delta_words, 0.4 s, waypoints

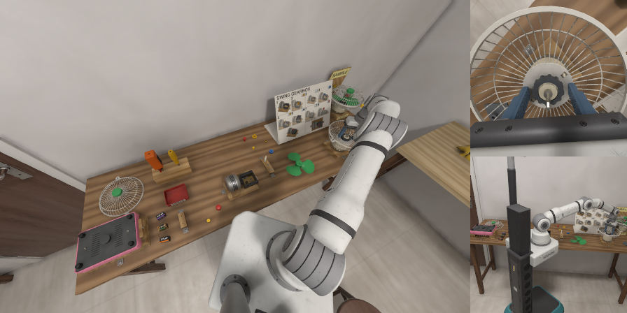R 637 672 602, 0 100 0, -97 0 23, 62. Base. Head 17 56. Camera 795, 0 82 57, 100 0 0

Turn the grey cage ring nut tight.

R up 1 ccw 52 B500500500
